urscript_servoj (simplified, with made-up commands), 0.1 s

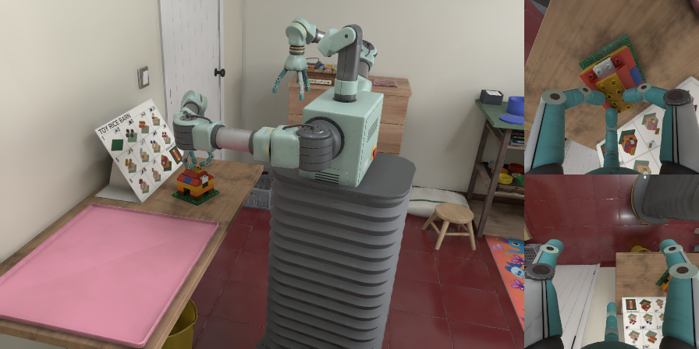R joints -14 107 41 114 -113 134 97, 327 -428 331, 0 0 -100, 35 94 0, 142, tips 0 -82 147, 71 41 147, -71 41 147. L joints 87 5 -87 71 -130 112 111, 549 -26 114, 0 0 -100, 15 99 0, 25, tips 0 26 131, 16 -9 131, -16 -9 132. Torso joints 398. Base. Camera -251 1230 777, 36 -83 -42, -91 -41 3
right: servoj([-0.2466, 1.8749, 0.7224, 1.9910, -1.9730, 2.3423, 1.6917])
right: rq_move(0)
right: set_thumb([0.000, -0.082, 0.147])
right: set_index([0.071, 0.041, 0.147])
right: set_middle([-0.071, 0.041, 0.147])
left: servoj([1.5221, 0.0843, -1.5178, 1.2459, -2.2756, 1.9567, 1.9355])
left: rq_move(209)
left: set_thumb([0.000, 0.026, 0.131])
left: set_index([0.016, -0.009, 0.131])
left: set_middle([-0.016, -0.009, 0.132])
set_torso([0.398])
set_base([0.000, 0.000, 0.0000])

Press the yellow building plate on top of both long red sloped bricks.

right: servoj([-0.2479, 1.8748, 0.7222, 1.9907, -1.9729, 2.3415, 1.6920])
left: servoj([1.5614, 0.0910, -1.5119, 1.2585, -2.2566, 1.9874, 1.9266])
left: rq_move(145)
left: set_thumb([0.000, 0.043, 0.143])
left: set_index([0.036, -0.021, 0.143])
left: set_middle([-0.036, -0.021, 0.143])
set_base([0.000, 0.000, 0.0001])
